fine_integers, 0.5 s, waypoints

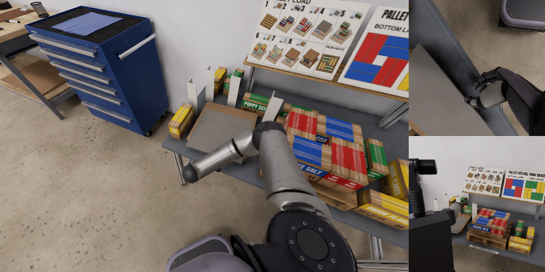R 458 -203 42, 70 -67 -25, -24 10 -96, 23, tips 13 21 105, 17 57 105, 3 57 105, -10 58 103. Base. Head -23 53. Camera 119 -31 730, 56 -24 -80, -39 -92 0
45753,-20283,4199,-9514,19764,-15972,2345,1250,2130,10453,1725,5720,10491,320,5749,10507,-1016,5841,10256,0,0,0,-4006,9208

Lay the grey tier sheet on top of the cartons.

49070,-23499,4275,-9458,19713,-16004,2328,1241,2140,10453,1723,5725,10489,321,5707,10552,-1019,5835,10259,0,-14,1,-4003,9209
